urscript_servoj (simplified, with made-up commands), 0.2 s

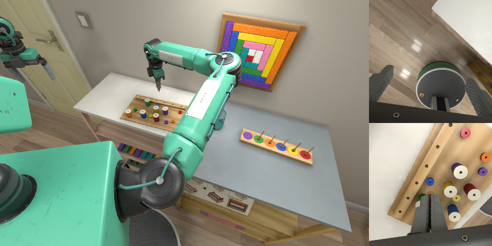R joints 106 41 -111 85 -77 80 -64, 674 -271 164, 1 0 -100, -97 -25 -1, 3. L joints 111 40 -97 88 -75 97 -133, 637 239 296, 0 0 -100, 0 -100 0, 110. Torso joints 636. Base. Camera -77 -271 753, 62 -13 -77, -17 -98 2
right: servoj([1.8555, 0.7082, -1.9396, 1.4758, -1.3456, 1.3993, -1.1095])
right: rq_move(247)
left: servoj([1.9298, 0.7060, -1.6919, 1.5286, -1.3044, 1.6934, -2.3186])
left: rq_move(0)
set_torso([0.636])
set_base([0.000, 0.000, 0.0000])

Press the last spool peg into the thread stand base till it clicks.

right: servoj([1.8885, 0.8450, -1.9598, 1.5891, -1.3675, 1.4101, -1.1312])
right: rq_move(255)
left: servoj([1.9306, 0.7053, -1.6919, 1.5278, -1.3044, 1.6943, -2.3187])
set_base([0.000, 0.000, 0.0002])
